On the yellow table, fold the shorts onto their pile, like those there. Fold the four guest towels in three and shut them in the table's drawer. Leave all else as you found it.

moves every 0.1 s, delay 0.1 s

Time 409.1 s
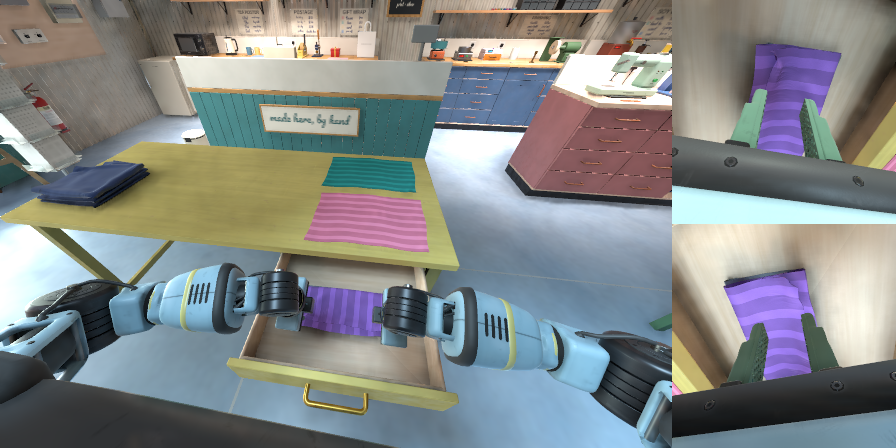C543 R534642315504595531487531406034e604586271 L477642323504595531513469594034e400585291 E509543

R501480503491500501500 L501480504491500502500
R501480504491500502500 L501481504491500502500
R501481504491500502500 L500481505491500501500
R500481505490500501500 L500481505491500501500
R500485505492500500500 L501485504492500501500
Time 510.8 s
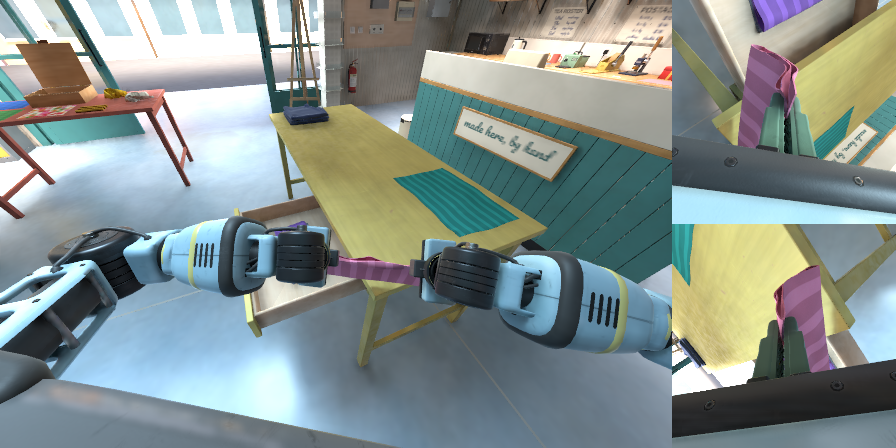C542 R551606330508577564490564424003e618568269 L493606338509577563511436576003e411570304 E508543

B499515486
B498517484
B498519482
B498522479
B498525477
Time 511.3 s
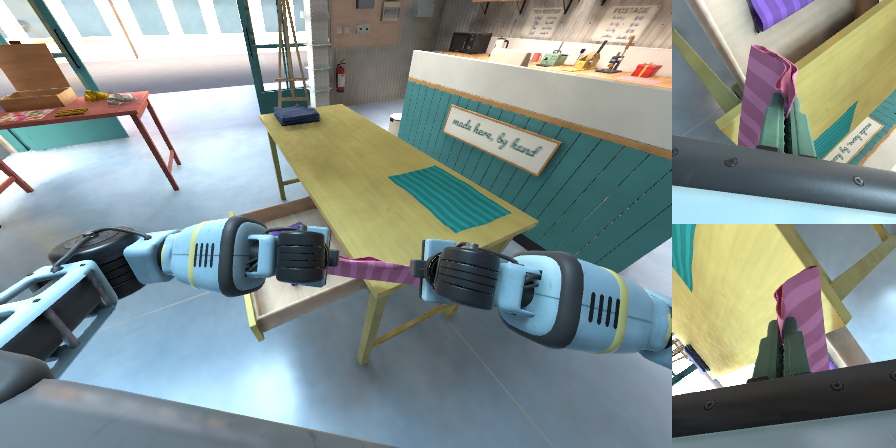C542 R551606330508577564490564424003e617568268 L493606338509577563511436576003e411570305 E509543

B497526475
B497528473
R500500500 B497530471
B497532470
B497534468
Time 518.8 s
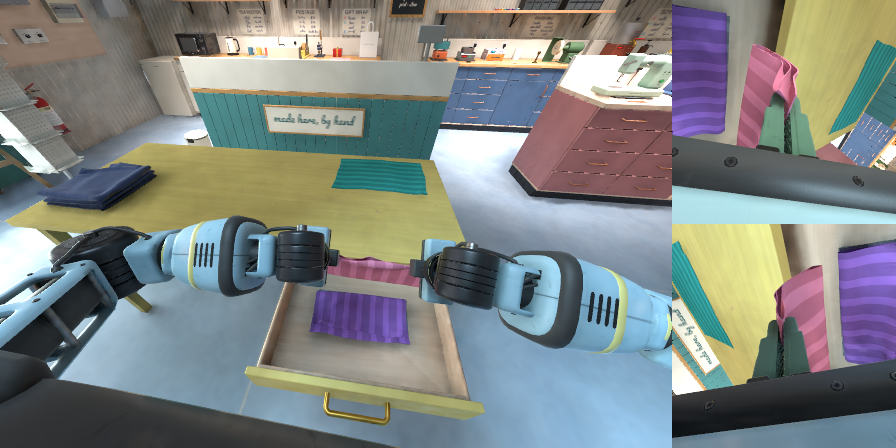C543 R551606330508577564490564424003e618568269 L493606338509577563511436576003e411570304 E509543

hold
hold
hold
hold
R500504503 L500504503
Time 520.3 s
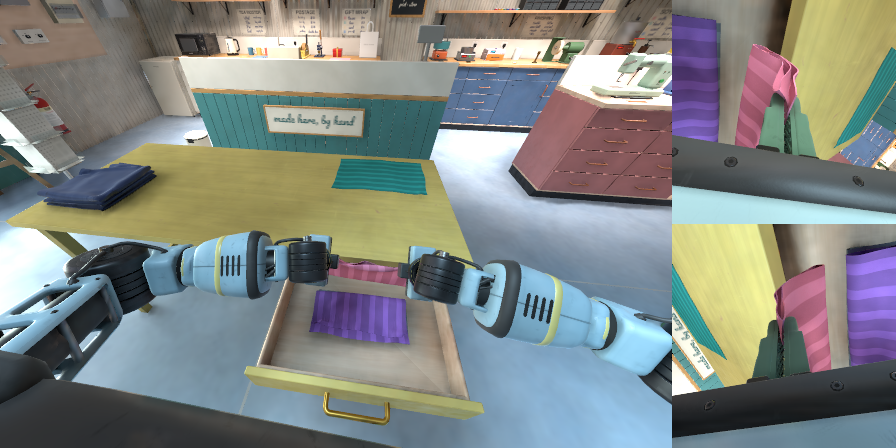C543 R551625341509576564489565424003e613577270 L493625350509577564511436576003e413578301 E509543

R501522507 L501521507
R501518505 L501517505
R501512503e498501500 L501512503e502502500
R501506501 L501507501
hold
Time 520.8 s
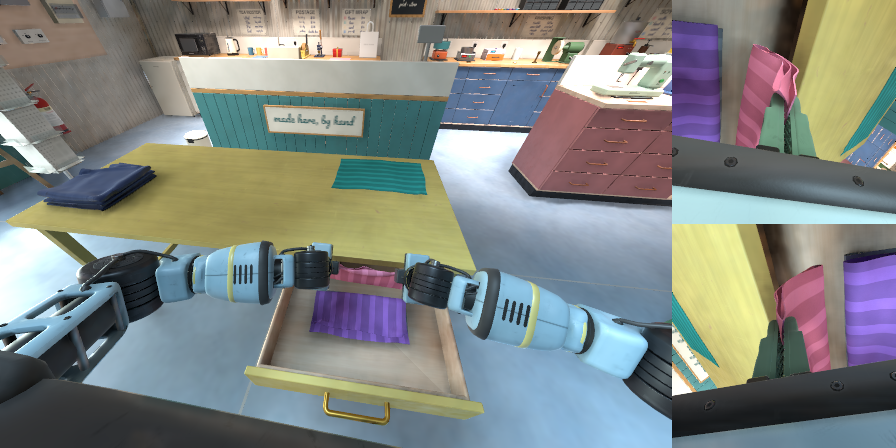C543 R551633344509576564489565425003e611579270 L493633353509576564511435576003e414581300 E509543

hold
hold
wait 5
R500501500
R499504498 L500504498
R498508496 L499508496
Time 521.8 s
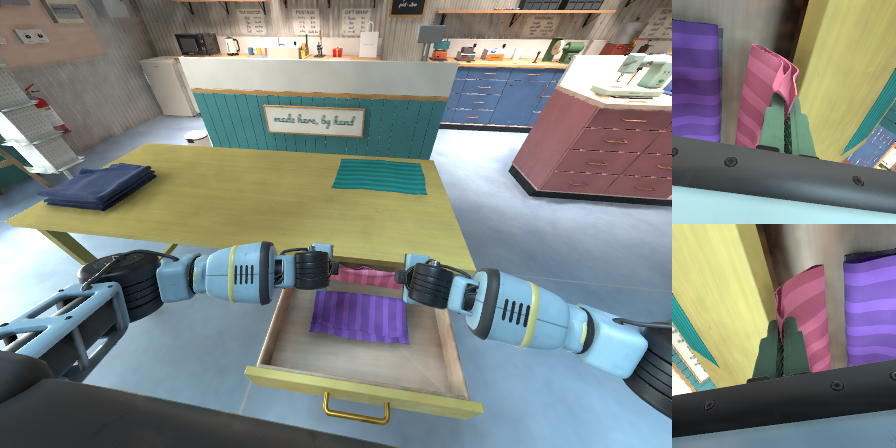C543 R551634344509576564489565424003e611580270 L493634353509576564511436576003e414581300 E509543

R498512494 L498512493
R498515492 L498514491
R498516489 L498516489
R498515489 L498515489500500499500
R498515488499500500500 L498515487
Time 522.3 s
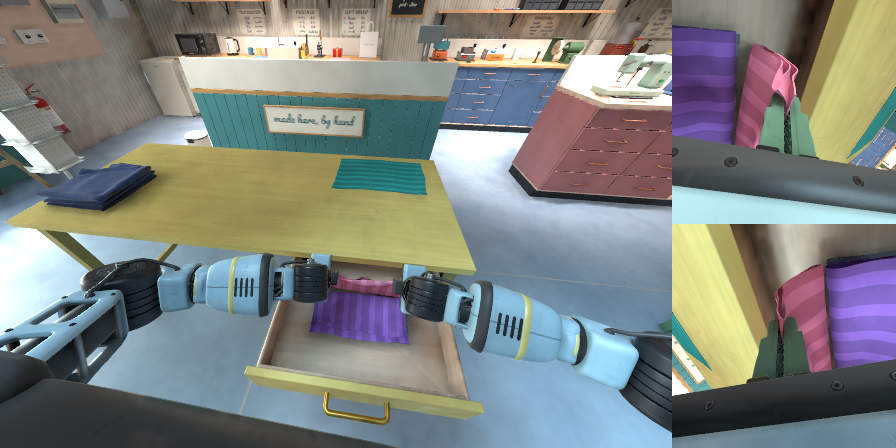C543 R550641339509576564489565424003e610584267 L492641348509576564511436576003e413585297 E509543

R498514487 L498514487
R498514486 L498514487
R498514486 L498514486
R498513486 L498513486
R498513485 L498513486
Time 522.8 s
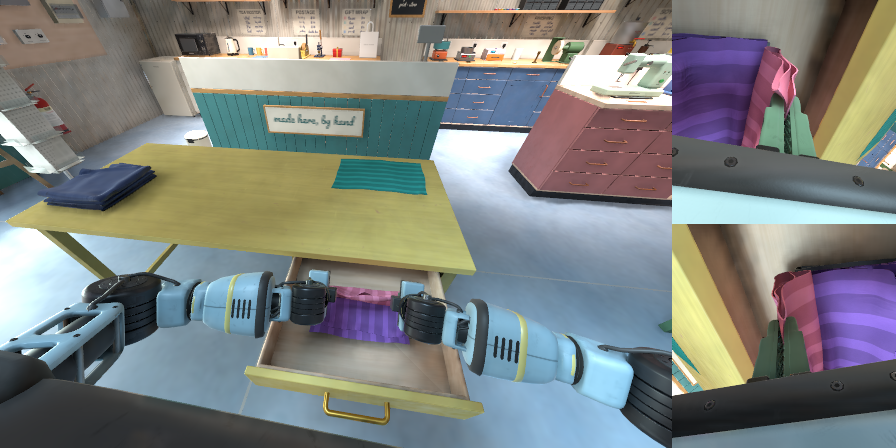C543 R549649332509577563489564424003e611589263 L491649340509576564510436576003e412590294 E509543

R498513486 L498513486499500500500
R498514486499500501500 L497514485e499505496
R498513486 L497514486
R498514485 L498514486499501501500
R498512485499500500500e500504496 L498512484498501501500
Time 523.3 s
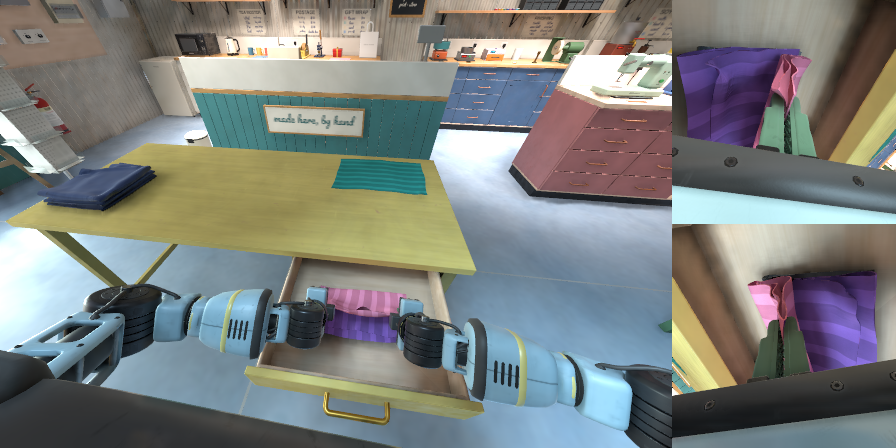C543 R548656324509577563489563423003e611593259 L490656333509577563510436576003e411594291 E509543

R498511484498500500500 L498510484498500500500
R498507487 L498508487
R498506490499500500500 L498505491499500500500
R499503495499500500500 L499502495
hold
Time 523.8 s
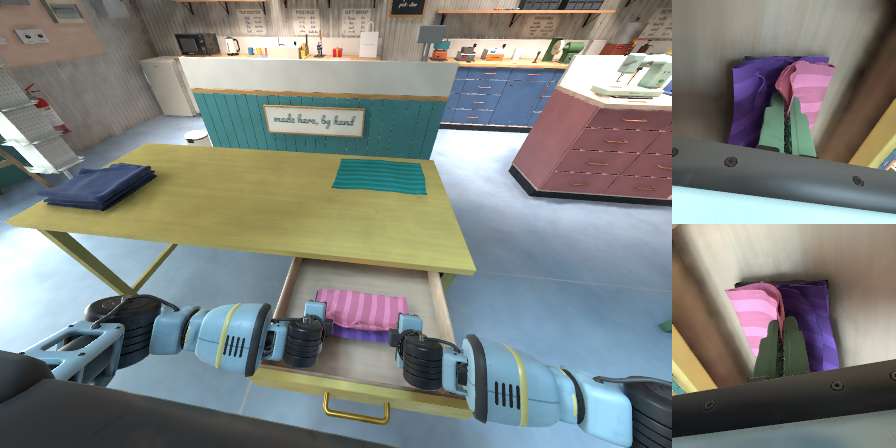C543 R547661317509579561489562422003e611595258 L489661326509579561511438578003e410596289 E509543

hold
hold
hold
R500501497 L500502497
R500503494 L499504494500500501500
R500503495 L499503495
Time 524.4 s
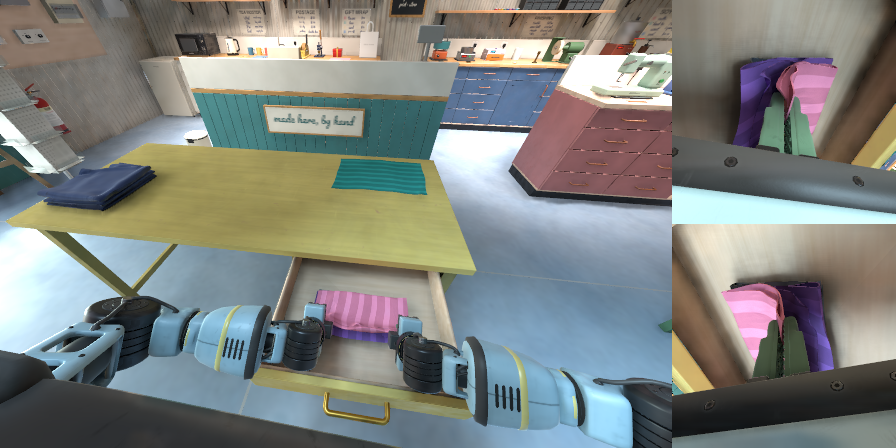C543 R547662316509579561489561422003e611595257 L489662324509579561511439578003e411597288 E509543

L500501498
hold
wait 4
L499500501
hold
hold
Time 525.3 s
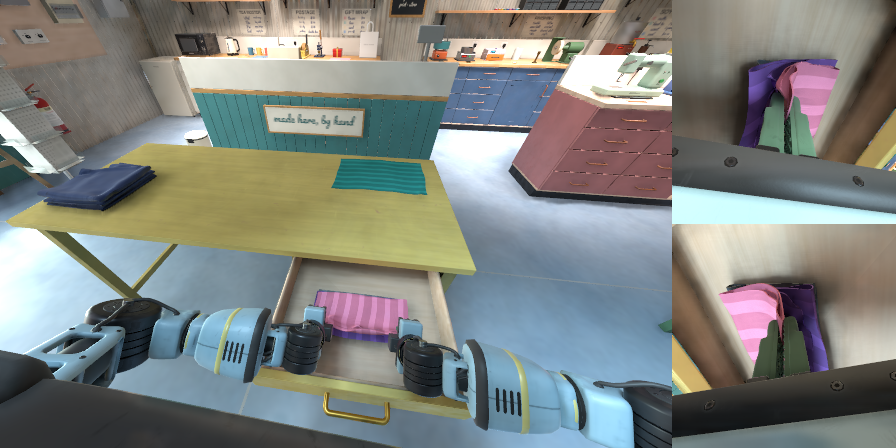C543 R547662315509579561489561422003e611595257 L489662324509579561511438578003e410597288 E509543

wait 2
R499499499500500501523 L500499499500500500523
L500499498
R500499498 L500498498
R500498498 L500498498499500500500
R500498498 L500498498
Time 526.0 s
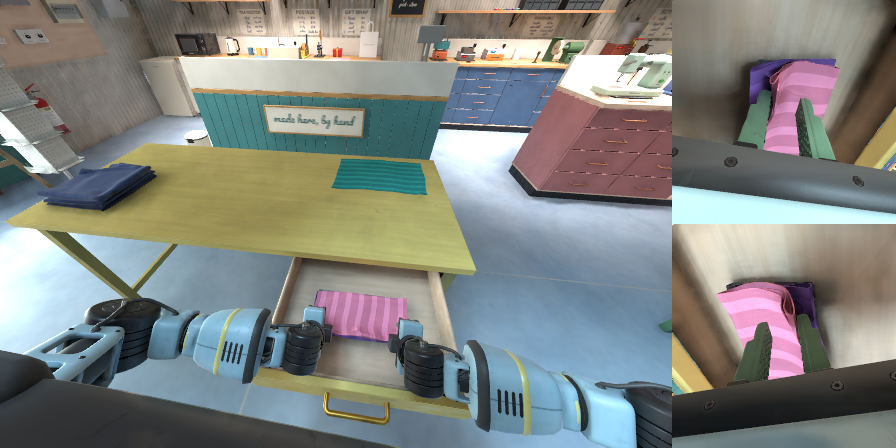C543 R546661315508579561489561422026e611595256 L489661323508579560511439578026e410597288 E509543

R500498498499500500500 L500498498499500500500
hold
L500499500
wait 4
R499499500
hold
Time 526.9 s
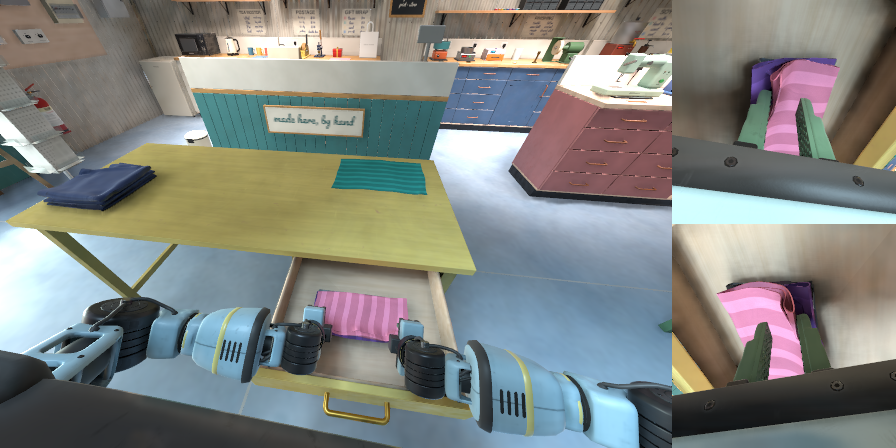C543 R546661314508579560489561421026e612595257 L489661323508580560511440579026e410597288 E509543

hold
hold
R500497497498501500500 L500497497498500500500
R499494493495501500500 L499493494496500500500
R499490491493500501500 L499489492493500501500
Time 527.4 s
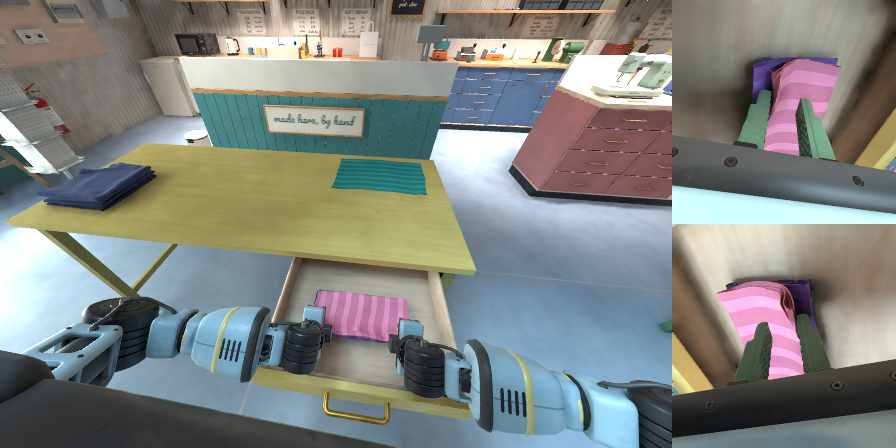C543 R546659313508582557488558419026e612594257 L488659321509581557511442581026e409596288 E509543

R500488491491500501500 L498487490491500502500
R499485491491500501500 L499485490491500502500
R499483492491500501522 L499484492491500501522e498489508
R499483493490500501500 L498483494491500501500
R499482494490500501500 L497482495491500502500
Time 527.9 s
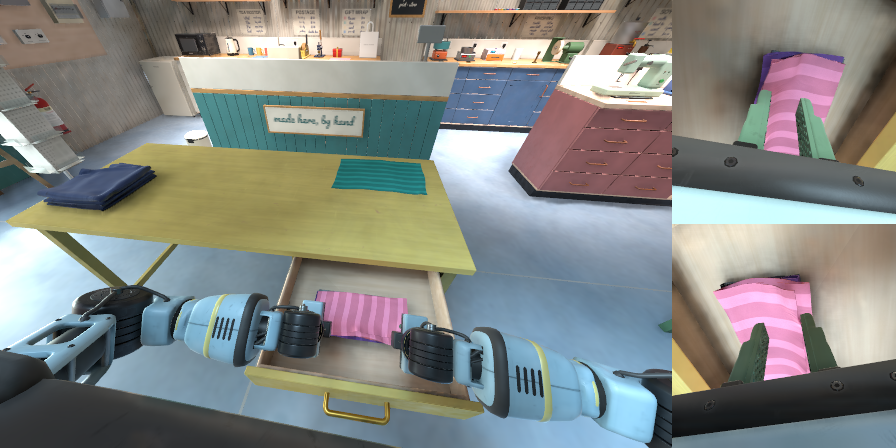C543 R546650308506591541487541410048e614589260 L488650316506591541512458590047e408591292 E509543

R499482495491500501500e502487509 L497482495490500502500
R499481496491500502500 L496481496490500501500
R499481496490500502500 L494481497491500501500
R499482495490500501500 L493482497491500502500
R499482496491500501500 L493483496491501502500
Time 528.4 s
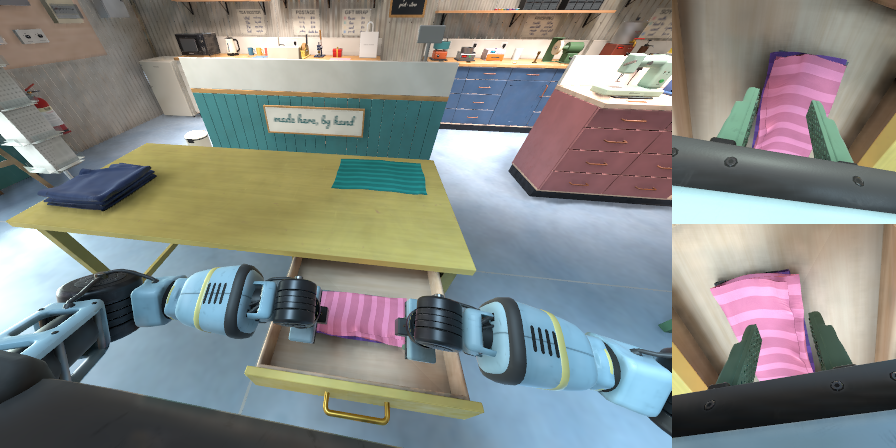C543 R545640305504597525486526404048e615583264 L485640314504597526513474596048e406585295 E509543

R499484496491500501500 L494483497491500502500
R499484497490500501500 L494484497490500502500
R499486496490500501500 L495486497490500501500
R499486497491500502500 L495487497491500501500
R498487497491500502500 L494487498491500502500
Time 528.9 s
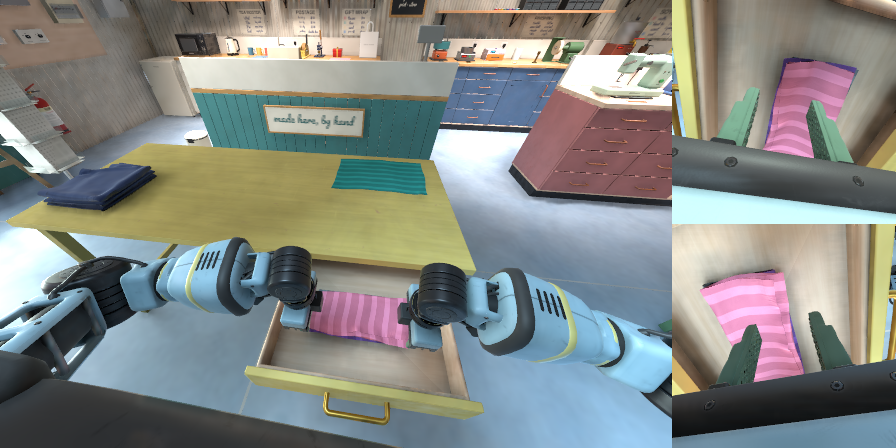C543 R544632303501600508486508401048e614579268 L482632312502600508514492599048e405580297 E509543

R499490497493500501500 L495490498493500502500
R499494498495500500500 L497494499495500501500
R500497499497500500500 L498497499
R500499500 L500499500499500500500
hold
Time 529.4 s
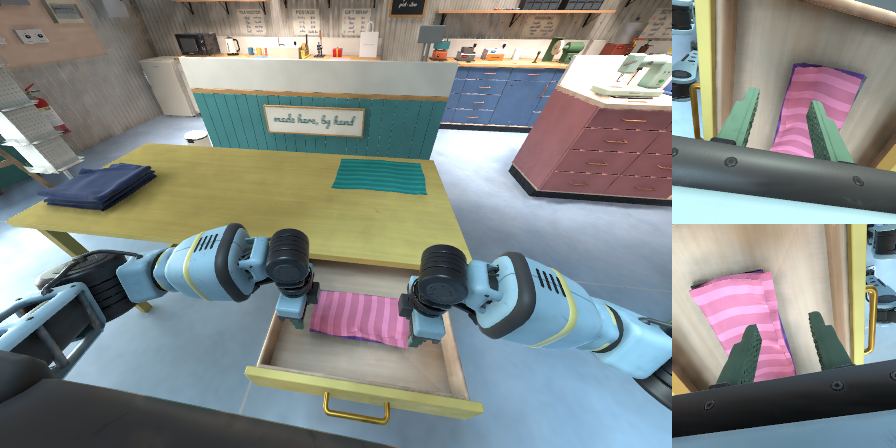C543 R544628302500600499486499401048e613578269 L481628312500600500514500599048e405578298 E509543

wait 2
B500499500
B500496501
B499492503
B498489504
B498486505
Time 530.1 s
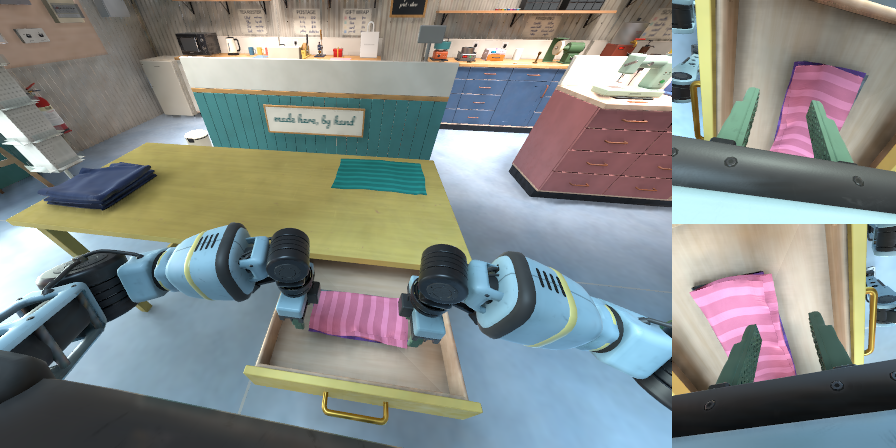C543 R544629302500600499485500401048e614578269 L481629312500600500514500599048e406578297 E509543

B498483506
L500500500 B498480507
B498477508
B497475509
B497473510
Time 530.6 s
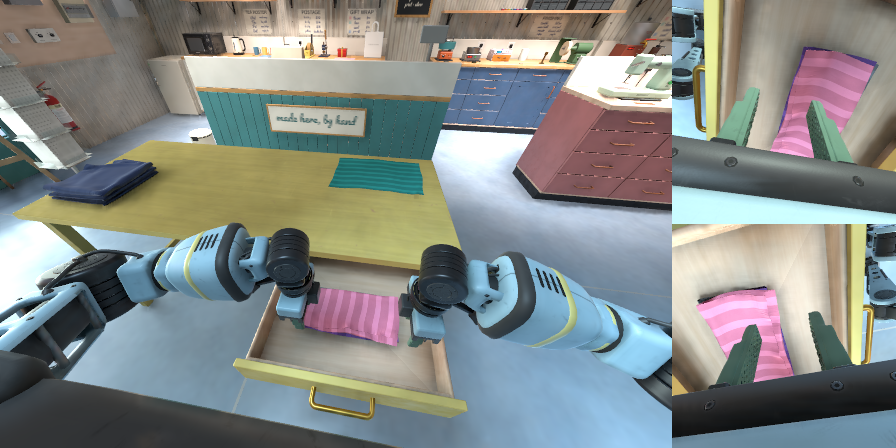C543 R544629302500600500485500401048e614578269 L481629312500600500514500599048e406578297 E509543

B497471511
B496469511
B496467511
B496465512
B496464513
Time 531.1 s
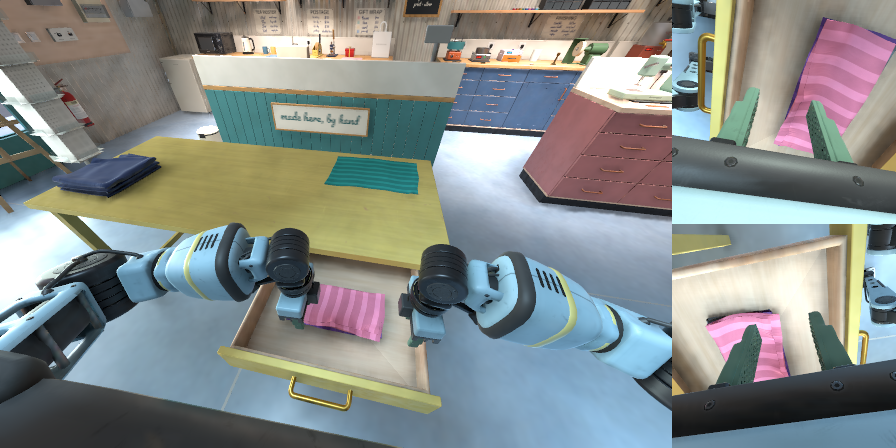C543 R544628303500600500485500401048e615578269 L481628312500600500514500599048e407578297 E509543

B496463513
B496462514
B496462514
B496461514
B496461513
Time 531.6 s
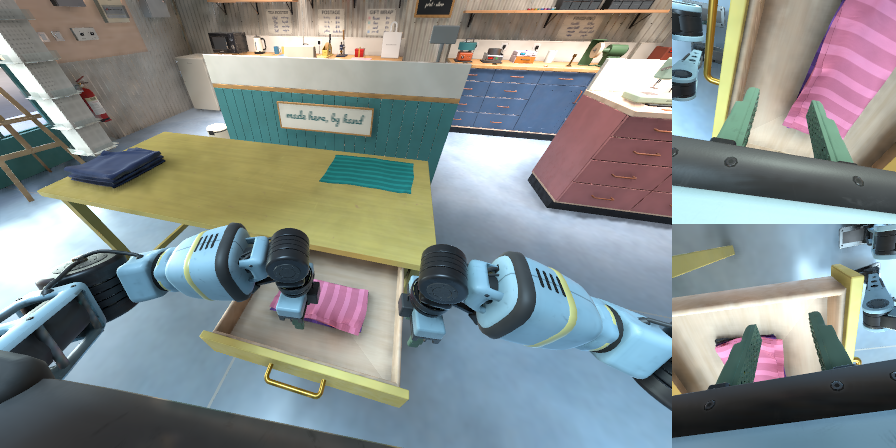C543 R544629303500600500485500401048e615578269 L481628312500600500514500599048e407578297 E509543

B495461514
B495462514
B496463513
B496464512
B496465512
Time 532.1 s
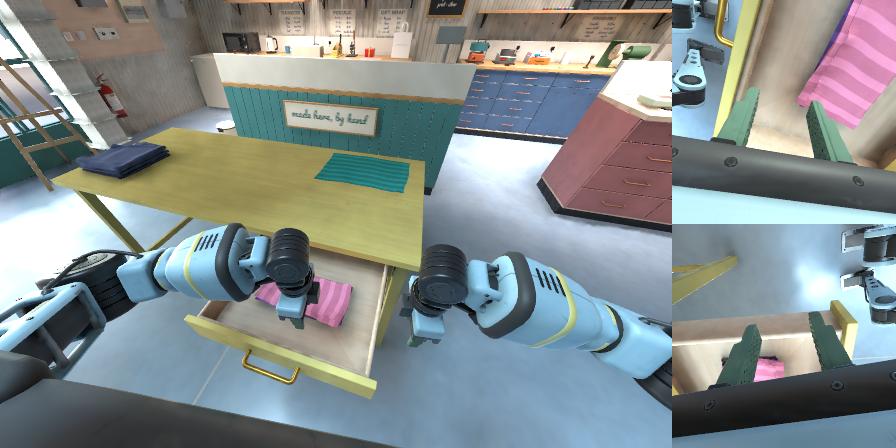C542 R544628303500600500486500401048e615578269 L481628312500600500514500599048e407578297 E509543

B497467512
B497469511
B497471511
B497473510
B497475509
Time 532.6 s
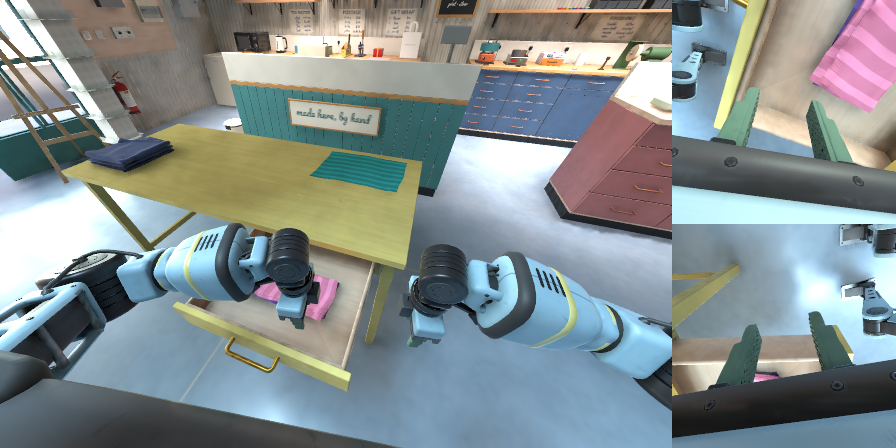C543 R544629303500600500486500401048e614578269 L481628312500600500514500599048e406578297 E509543

B497477508
B497480507
B498483506
B499487505
B499490504
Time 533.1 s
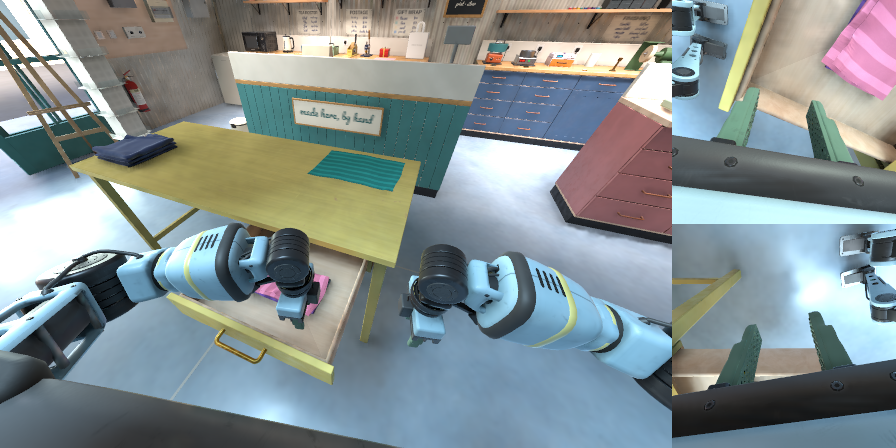C542 R544629303500600500486500401048e613578269 L481628312500600500514500599048e405578298 E508543

B499493502
B499495501
hold
B500498503
B501496506
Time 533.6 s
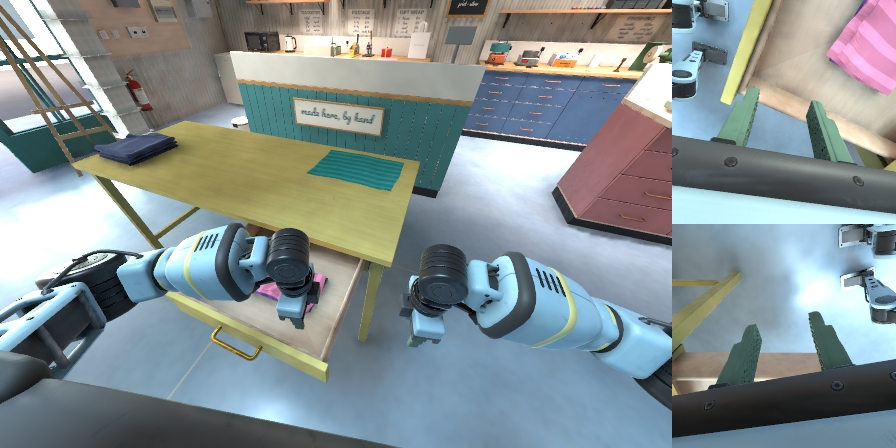C542 R544629303500600500486500401048e613578270 L481628312500600500514500599048e405578298 E508543

B502492510
B503488513
B503485517
B503483520
B504480523
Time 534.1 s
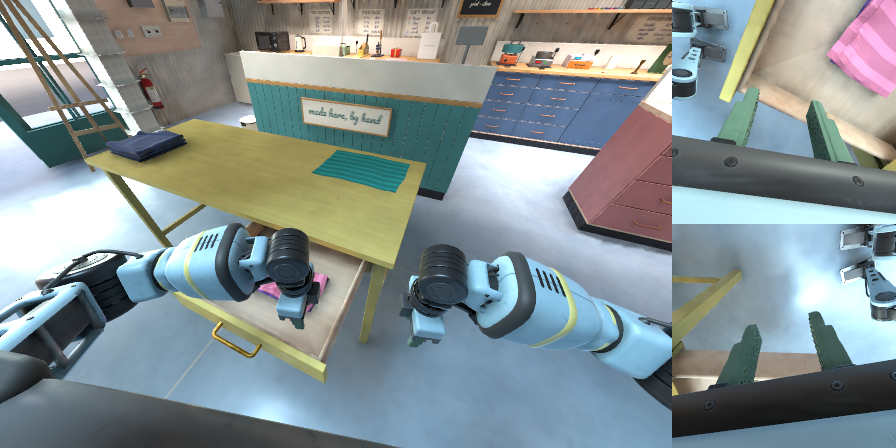C543 R544629302500600500486500401048e613578270 L481628312500600500514500599048e405578297 E509543

B505477527
B506475530
B506473532
B506471535
B507469537
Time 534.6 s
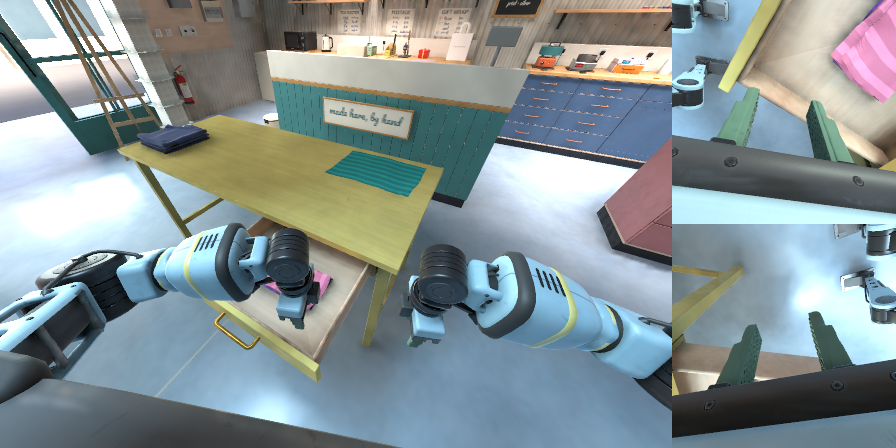C543 R544629302500600499486500401048e614578271 L481629312500600500514500599048e406578297 E509543

B508468539
B508466541
B508465543
B508463544
B509462545
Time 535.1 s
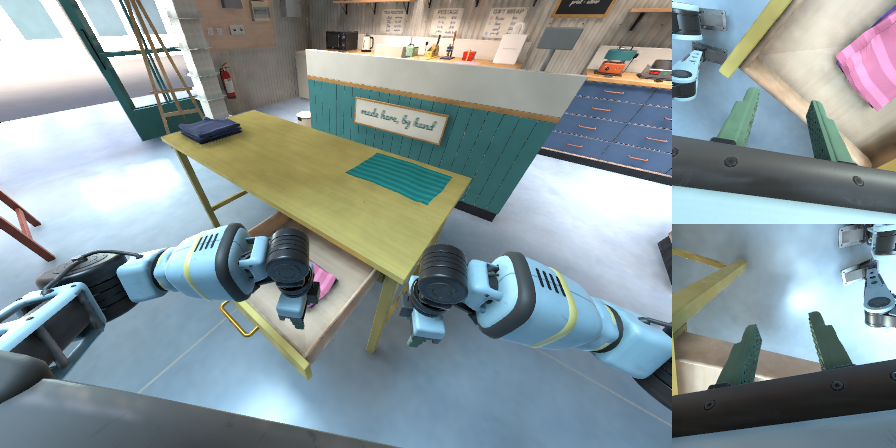C543 R544629303500600500486500401048e614578271 L481628312500600500514500599048e406578296 E509543

B509462545
B509462545
B509462546
B509462546
B509462545
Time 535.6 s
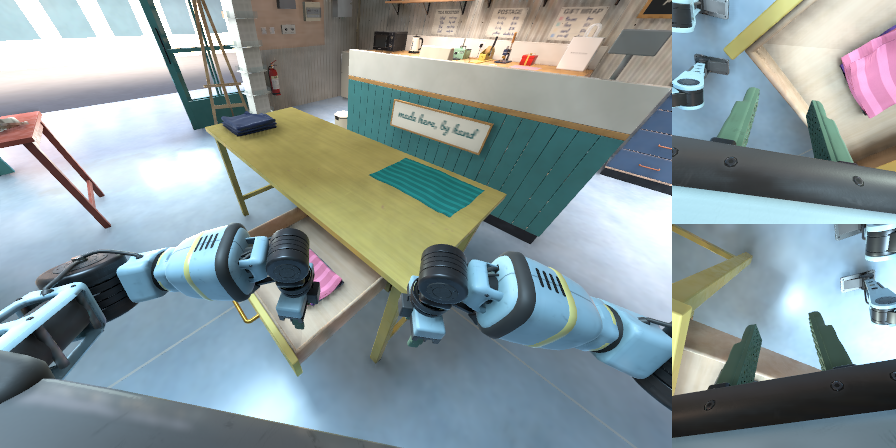C542 R544629303500600500486500401048e614578271 L481628312500600500514500599048e406578297 E509543

B509463545
B508464543
B508465542
B508466541
B507468538
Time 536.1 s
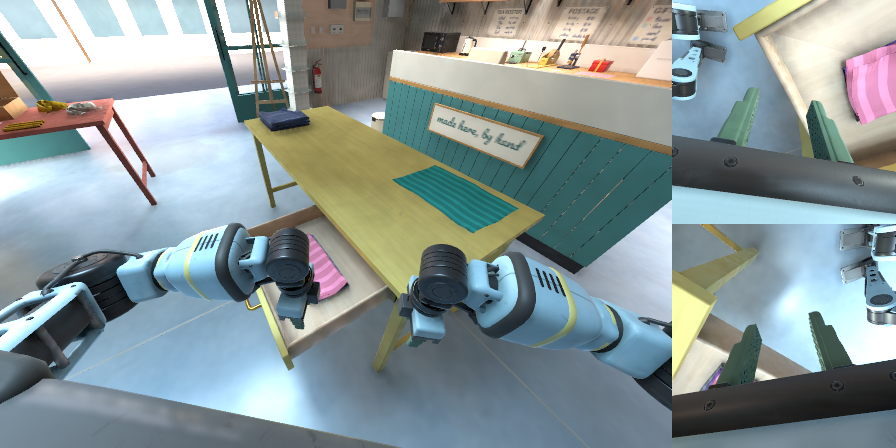C542 R544628303500600500486500401048e614578271 L481628312500600500514500599048e406578297 E509543

B507470535
B507472534
B506474532
B505476528
B504479525
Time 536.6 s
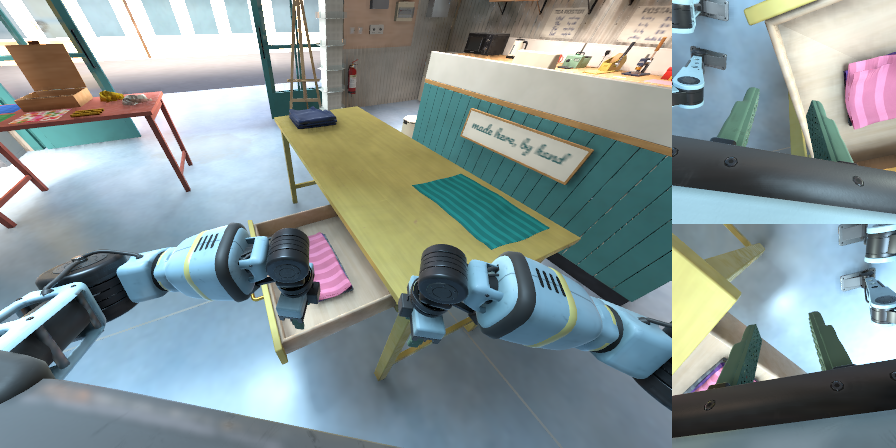C543 R544629302500600499486499401048e613578270 L481629312500600500514500599048e405578297 E509543

B504482522
B503485519
B502487515
B502490512
B502493508
